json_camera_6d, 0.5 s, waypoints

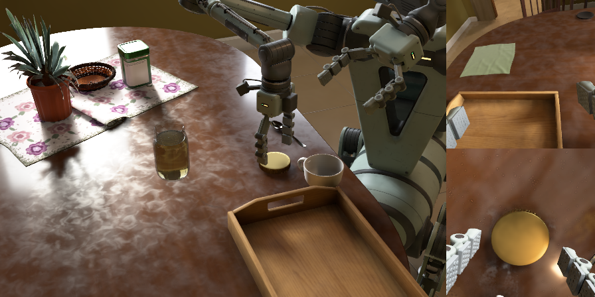R 120 1 1445, 3 84 55, 61 -45 65, 90. L 216 -96 1129, -75 66 -10, -51 -47 72, 116. Camera 838, -3 -84 -55
{"right": {"position": [0.120, 0.001, 1.445], "rotation": [-0.795, -0.311, 0.521, 0.606, -0.451, 0.655], "gripper": 0.090}, "left": {"position": [0.216, -0.096, 1.129], "rotation": [-0.427, -0.586, -0.689, -0.512, -0.471, 0.718], "gripper": 0.116}}

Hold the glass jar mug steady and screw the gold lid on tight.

{"right": {"position": [0.121, 0.025, 1.459], "rotation": [-0.794, -0.311, 0.522, 0.607, -0.452, 0.654], "gripper": 0.086}, "left": {"position": [0.216, -0.096, 1.129], "rotation": [-0.427, -0.586, -0.689, -0.512, -0.471, 0.718], "gripper": 0.116}}
